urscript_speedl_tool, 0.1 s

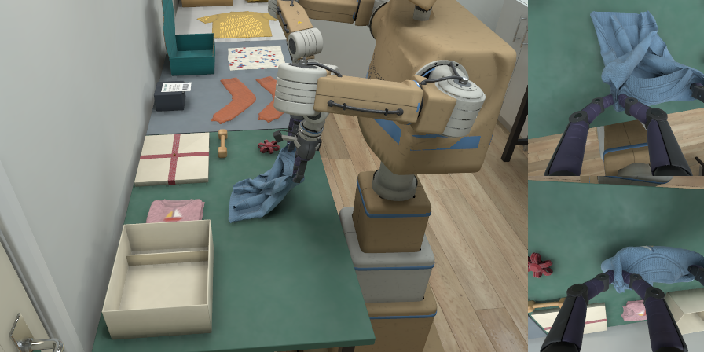R 68 754 1144, -18 97 -15, 5 -15 -99, 1, tips 0 -7 147, 0 10 148. L 79 754 997, -19 97 13, 1 -13 99, 1, tips 0 10 147, 0 -8 148. Base. Camera 1694, -1 60 80, 100 1 0

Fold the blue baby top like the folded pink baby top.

speedl(in_tool([-0.070, 0.014, -0.034, 0.00, 0.00, 0.00]), a=5) # right
rq_move(255) # right
set_thumb([0.000, 0.000, 0.000]) # right
set_index([0.000, 0.000, 0.000]) # right
speedl(in_tool([0.078, -0.003, -0.033, 0.01, 0.13, 0.00]), a=5) # left
rq_move(255) # left
set_thumb([0.000, 0.000, 0.000]) # left
set_index([0.000, 0.000, 0.000]) # left
set_base([0.000, 0.000, 0.00])
